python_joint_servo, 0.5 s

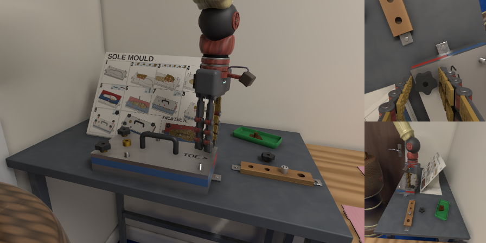R joints 23 17 36 90 0 36 -92, 540 -217 81, 0 0 -100, -93 36 -1, 44. Torso joints 246. Camera 17 -252 320, 92 19 -35, 21 -98 3
arm.servo_j([0.404, 0.300, 0.635, 1.576, 0.002, 0.621, -1.612])
arm.gripper.move(0.044)
torso.move(0.246)

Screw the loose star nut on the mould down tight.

arm.servo_j([0.405, 0.302, 0.635, 1.574, 0.006, 0.626, -2.697])
arm.gripper.move(0.023)
